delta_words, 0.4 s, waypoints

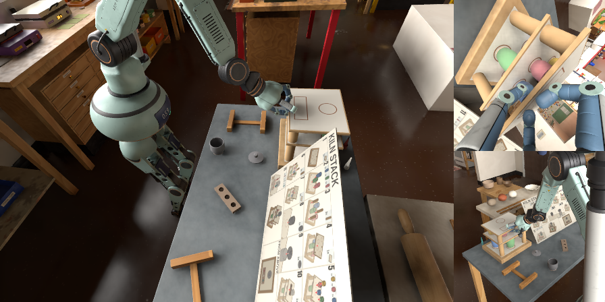R 175 528 610, 75 66 1, 66 -75 2, 10, tips 0 0 146, 16 10 108, -17 9 109. Base. Camera 705, -7 76 65, 100 9 0

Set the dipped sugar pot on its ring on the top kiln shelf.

R left 38 up 11 away 7 tipleft 7 open 1t500501500i500500500m500500499 B500500500
